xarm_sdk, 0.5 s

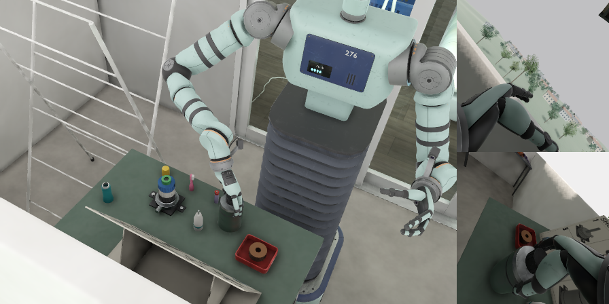R 396 -136 95, 0 -1 -100, 63 78 -1, 66, tips 13 3 105, 20 83 106, 5 80 105. L 475 260 406, 64 -75 14, -76 -65 -1, 81, tips 13 10 103, 18 -89 104, 3 -89 105. Base. Camera 1198 174 1188, -64 -27 -72, -44 90 6
right.set_servo_cartesian([396.5, -136.3, 94.5, -179.7, 0.3, 140.9])
right.set_gripper_position(698)
right.move_thumb(12.9, 2.7, 104.7)
right.move_index(19.8, 83.2, 106.2)
right.move_middle(5.1, 79.8, 105.4)
left.set_servo_cartesian([474.6, 260.1, 406.4, -5.3, -81.9, 135.8])
left.set_gripper_position(850)
left.move_thumb(12.7, 10.3, 103.3)
left.move_index(17.8, -89.0, 104.3)
left.move_middle(3.4, -89.5, 105.3)
base.move(0.0, 0.0, 0.0)

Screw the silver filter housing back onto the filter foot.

right.set_servo_cartesian([397.5, -137.5, 162.9, -179.9, -0.1, 147.5])
right.set_gripper_position(529)
right.move_thumb(13.7, 19.0, 104.1)
right.move_index(19.8, 78.2, 107.6)
right.move_middle(5.1, 67.0, 104.3)
left.set_servo_cartesian([474.7, 260.1, 406.3, -5.4, -81.9, 135.9])
base.move(0.2, -0.1, 0.0)
